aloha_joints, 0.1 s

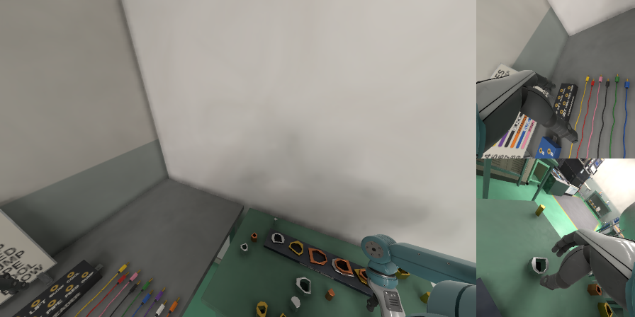R joints -51 62 17 106 82 -90 -147, 80 -463 57, 0 0 -100, -85 53 0, 58, tips 15 11 124, 23 84 125, 7 83 125. L joints 110 82 -122 129 51 -55 61, 408 341 257, 0 0 -100, -100 0 0, 96, tips 15 12 123, 21 -106 124, 4 -106 125. Torso joints 467. Base. Head -25 30. Camera 108 -38 689, 79 -37 -50, -42 -91 0
[1.928, 1.435, -2.130, 2.259, 0.885, -0.967, 1.058, 1.00, 0.015, 0.012, 0.123, 0.021, -0.106, 0.124, 0.004, -0.106, 0.125, -0.893, 1.083, 0.303, 1.850, 1.430, -1.567, -2.565, 0.60, 0.015, 0.011, 0.124, 0.023, 0.084, 0.125, 0.007, 0.083, 0.125, 0.467, 0.000, 0.000, 0.000, -0.435, 0.523]

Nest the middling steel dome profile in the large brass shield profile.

[1.928, 1.436, -2.130, 2.259, 0.885, -0.967, 1.057, 1.00, 0.015, 0.012, 0.123, 0.021, -0.106, 0.124, 0.004, -0.106, 0.125, -0.893, 1.084, 0.301, 1.851, 1.428, -1.567, -2.566, 0.61, 0.015, 0.011, 0.124, 0.023, 0.084, 0.125, 0.007, 0.083, 0.125, 0.467, 0.000, 0.000, 0.000, -0.433, 0.525]
